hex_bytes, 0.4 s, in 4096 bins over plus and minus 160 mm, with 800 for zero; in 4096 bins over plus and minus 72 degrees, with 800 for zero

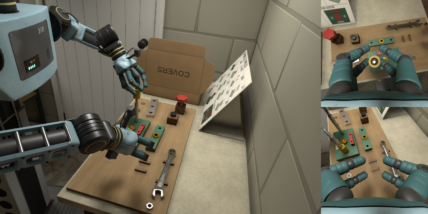R -33 451 520, 43 64 64, 83 0 -56, 30, tips 19 -23 109, 19 23 109, -19 23 109, -19 -23 109. L -53 396 773, 58 77 -27, -43 1 -90, 18, tips 19 17 131, 19 -17 131, -19 -18 132, -19 19 132. Base. Camera 1443, 4 52 85, 100 -7 0

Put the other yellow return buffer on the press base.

800800800800800800BA380080080080080080080080080080080080077380889C800800800D5D80080080080080080080080D7F68007F87F3800800800
